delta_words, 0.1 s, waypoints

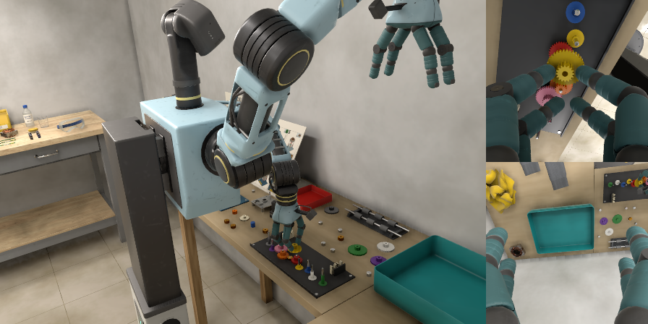R 282 137 722, 0 100 0, -45 0 89, 112, tips 19 -66 131, 19 66 131, -19 66 131, -19 -66 131. L 80 655 1020, 0 100 0, -62 1 -78, 18, tips 18 16 131, 19 -19 132, -19 -10 129, -19 11 129. Base. Camera 727, -3 36 93, 100 8 0

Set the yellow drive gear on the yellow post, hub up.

R right 1 away 1 tipaway 0 L left 9 down 4 near 8 tipaway 0 close 15t500495498i500508498m500501499r500500500 B500500500
